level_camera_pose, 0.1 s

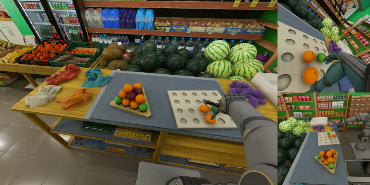R 408 471 338, 3 100 4, 71 -5 70, 74, tips 12 -4 104, 18 82 105, 3 82 105. Base. Camera 577, 0 69 73, 100 0 0
R602618335503600504571495570074t500500500i500500500m500500500 B500500500

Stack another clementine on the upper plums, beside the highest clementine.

R602620335504600504572495569071t500503500i500498500m500498500
